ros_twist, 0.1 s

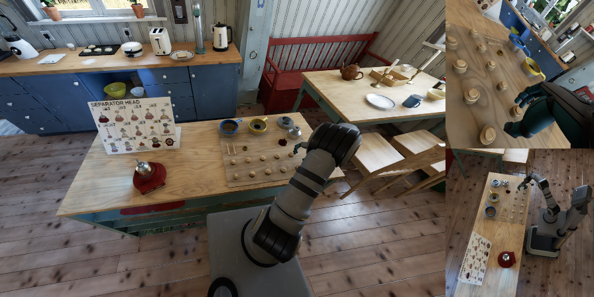R 396 -316 92, -3 5 -100, 93 37 -1, 39, tips 13 13 104, 20 65 105, 5 65 105. Base. Head -8 52. Camera 14 147 725, 61 -9 -79, -15 -99 0

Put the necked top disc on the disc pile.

twist: {linear: {x: -0.060, y: -0.228, z: -0.036}, angular: {x: -0.11, y: -0.05, z: -0.14}}
gripper: {position: 0.039}
thumb: {thumb_x: 0.000, thumb_y: 0.000, thumb_z: 0.000}
index: {index_x: 0.000, index_y: 0.000, index_z: 0.000}
middle: {middle_x: 0.000, middle_y: 0.000, middle_z: 0.000}
cmd_vel: {linear: {x: 0.000, y: 0.000}, angular: {z: 0.00}}
head: {pan: 0.00, tilt: 0.00}
